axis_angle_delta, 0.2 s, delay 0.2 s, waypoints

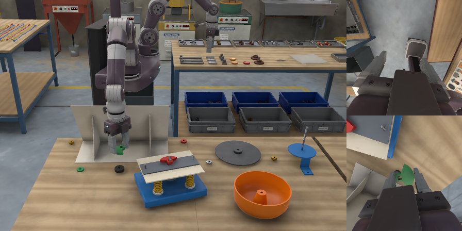R 174 -636 177, 4 -5 -100, -50 -86 2, 50. L 399 300 333, 0 0 -100, 0 -100 0, 94. Base. Camera 625 -1752 914, -19 87 -45, 98 22 2

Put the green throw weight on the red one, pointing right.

right position: 4.9 -0.2 1.7; rotation: -0.16 -0.15 -0.98 7.7; gripper: 4.0
left rotation: -0.99 -0.15 0.03 0.1
base: 0.0 0.0 0.0
